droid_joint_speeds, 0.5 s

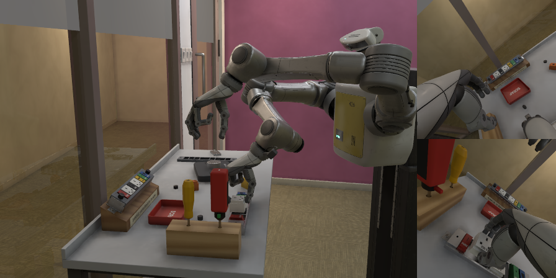R joints 104 2 -93 83 70 -87 125, 596 230 884, 0 0 -100, 94 -34 0, 40, tips 14 23 134, 26 79 135, 7 79 135, -11 47 60. L joints 103 76 -87 110 88 -58 42, 684 250 1093, 0 0 -100, -95 33 0, 54, tips 13 -16 134, 25 -86 135, 7 -86 136, -11 -43 71. Torso joints 620. Base. Camera 879 1395 1325, -16 -96 -21, -99 17 -2

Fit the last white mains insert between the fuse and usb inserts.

[-0.03, 0.04, 0.01, 0.04, -0.02, 0.04, 0.01, 0.76, 0.000, 0.000, 0.000, 0.000, 0.000, 0.000, 0.000, 0.000, 0.000, 0.000, 0.000, 0.000, 0.00, 0.00, 0.00, 0.00, 0.00, 0.00, 0.00, 0.47, 0.000, 0.000, 0.000, 0.000, 0.000, 0.000, 0.000, 0.000, 0.000, 0.000, 0.000, 0.000, 0.000, 0.000, 0.000, 0.000]
